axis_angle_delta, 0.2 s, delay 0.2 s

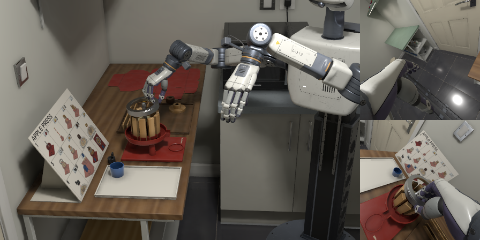R 372 -582 221, 7 -5 -100, 86 -50 9, 7, tips 16 38 124, 21 60 126, 5 59 125, -12 69 121, -27 56 109. L 621 -71 417, 0 0 -100, -100 0 0, 96, tips 15 12 123, 21 -106 124, 4 -106 125, -13 -107 122, -28 -104 102. Base. Camera 1753 583 1059, -71 -54 -46, -59 81 -4

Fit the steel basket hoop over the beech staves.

right position: 0.0 0.2 -0.9; rotation: -1.00 0.03 -0.01 0.5; gripper: 0.0; thumb: 0.0 1.9 -0.7; index: -0.1 -1.5 -0.5; middle: 0.0 -0.6 -0.3; ring: 0.0 -0.3 -0.1; little: 0.0 0.0 0.0
left position: 0.0 0.0 0.0
base: 0.0 0.0 0.0
